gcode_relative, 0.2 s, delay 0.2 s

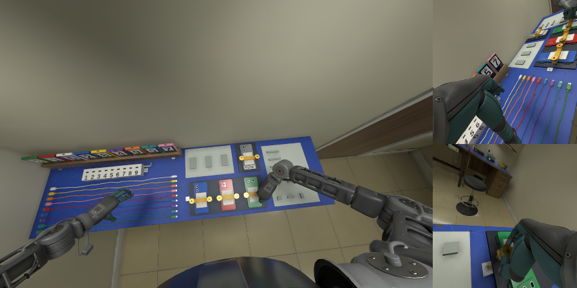R 212 -264 26, -1 1 -100, -74 68 2, 10, tips 16 29 106, 17 65 107, 6 44 64, -10 42 57. L 252 414 155, 0 0 -100, -82 57 0, 96, tips 15 12 123, 21 -106 124, 4 -106 125, -13 -107 122. Base. Head -9 69. Camera 215 -9 864, 36 -6 -93, -15 -99 0

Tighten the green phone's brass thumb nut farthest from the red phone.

T1 G91 G1 X0.0 Y0.0 Z0.0 A-0.5 B-0.3 C-3.3 S0.0
T1 M100 (index) 0.2 1.1 1.0
